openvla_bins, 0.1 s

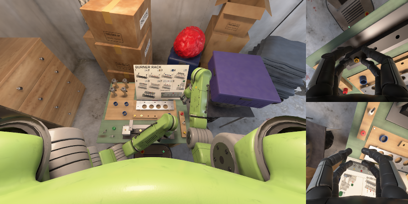R 246 -12 744, 0 47 88, -94 31 -16, 22, tips 19 -19 146, 18 19 147, -18 19 147, -18 -19 146. L 77 219 736, -1 46 89, -84 -49 25, 20, tips 18 18 146, 18 -18 147, -18 -19 147, -18 18 146. Base. Head 0 62. Camera 806, 0 -47 -88

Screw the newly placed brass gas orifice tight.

128 128 128 128 128 128 44 128 128 128 128 128 128 128 128 128 128 128 128 128 128 128 128 128 128 41 128 128 128 128 128 128 128 128 128 128 128 128 128 128 128 128 128
